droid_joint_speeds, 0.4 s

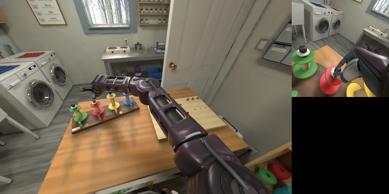R joints 91 16 -99 56 77 -45 58, 698 -15 138, 3 34 -94, 100 -7 0, 7, tips 14 25 104, 13 51 105, 5 38 54, -8 36 48, -18 35 44. Torso joints 637. Base. Head -32 39. Camera 124 -47 549, 65 -41 -64, -53 -85 0

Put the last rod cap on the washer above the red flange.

[0.00, 0.00, 0.00, 0.00, 0.00, 0.00, 0.00, 0.88, -0.003, -0.024, 0.003, -0.003, 0.026, 0.005, 0.000, 0.000, 0.000, 0.000, 0.000, 0.000, 0.000, 0.000, 0.000, 0.000, 0.000, 0.000, 0.000, 0.00, 0.00]
